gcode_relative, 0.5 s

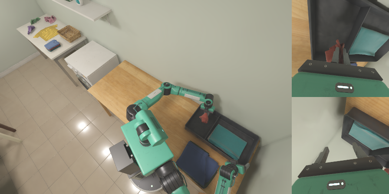R 586 -410 256, 83 -9 -55, -38 62 -68, 80. L 681 19 182, -3 -28 -96, 43 -87 25, 10. Base. Camera 6 -233 1415, 20 50 -84, 87 -48 -8

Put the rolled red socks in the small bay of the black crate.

T2 G91 G1 X19.3 Y-28.2 Z-38.0 A-7.5 B-6.5 C-2.4 S5.5
